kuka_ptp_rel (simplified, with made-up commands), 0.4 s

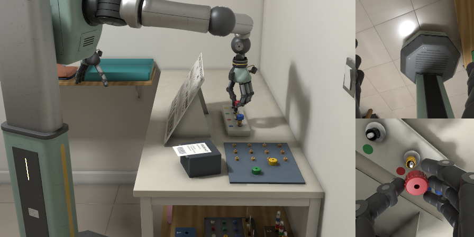R joints 68 73 -79 82 -79 -5 -151, 473 -544 113, 0 0 -100, -37 -93 0, 26, tips 0 -20 145, 23 16 146, 0 23 147, -23 17 146. L joints 95 36 -116 113 -67 -5 -105, 454 171 112, 0 0 -100, 0 -100 0, 126, tips 0 76 145, 23 -74 147, 0 -74 147, -23 -74 147. Torso joints 807. Base. Camera -1171 -1075 721, 83 41 -37, 44 -90 -1

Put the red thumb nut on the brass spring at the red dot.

R: PTP_REL {A1 1.94, A2 -1.71, A3 -4.71, A4 -2.10, A5 2.79, A6 0.96, A7 -0.33}
R: GRIP(11.1)
L: PTP_REL {A1 0.03, A2 0.03, A3 0.02, A4 0.16, A5 -0.03, A6 -0.06, A7 0.12}
